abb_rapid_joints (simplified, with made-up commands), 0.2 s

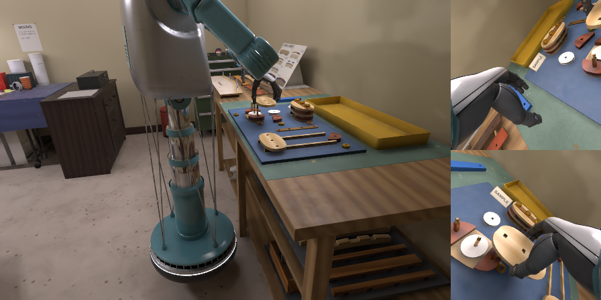R joints 35 45 -76 131 6 -94 90, 338 -170 976, 0 0 -100, 98 -22 0, 72, tips 15 3 125, 21 90 125, 4 91 125. L joints 84 45 -116 115 32 -42 68, 428 134 1000, 0 0 -100, -85 53 0, 64, tips 15 -7 125, 21 -86 126, 4 -86 125. Torso joints 467. Base. Camera -218 -1164 1266, 32 85 -41, 93 -37 -5
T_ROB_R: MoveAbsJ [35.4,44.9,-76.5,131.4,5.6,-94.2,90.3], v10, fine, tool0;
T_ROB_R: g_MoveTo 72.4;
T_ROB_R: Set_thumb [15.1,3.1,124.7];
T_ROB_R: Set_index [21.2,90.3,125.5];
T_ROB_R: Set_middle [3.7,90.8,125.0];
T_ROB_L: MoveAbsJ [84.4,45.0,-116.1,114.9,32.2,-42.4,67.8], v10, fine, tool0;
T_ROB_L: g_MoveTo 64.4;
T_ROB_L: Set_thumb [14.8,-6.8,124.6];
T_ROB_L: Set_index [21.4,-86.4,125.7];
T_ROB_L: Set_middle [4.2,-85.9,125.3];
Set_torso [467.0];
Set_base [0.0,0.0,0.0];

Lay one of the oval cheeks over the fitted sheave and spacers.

T_ROB_R: MoveAbsJ [36.7,33.5,-78.9,126.9,3.6,-101.3,91.5], v300, fine, tool0;
T_ROB_R: g_MoveTo 57.8;
T_ROB_R: Set_thumb [15.9,25.1,123.7];
T_ROB_R: Set_index [20.2,76.2,125.2];
T_ROB_R: Set_middle [3.8,83.7,124.3];
T_ROB_L: g_MoveTo 64.7;
T_ROB_L: Set_thumb [14.9,-6.4,124.6];
T_ROB_L: Set_index [21.4,-86.6,125.7];
T_ROB_L: Set_middle [4.2,-86.1,125.4];
Set_base [0.0,0.1,0.0];
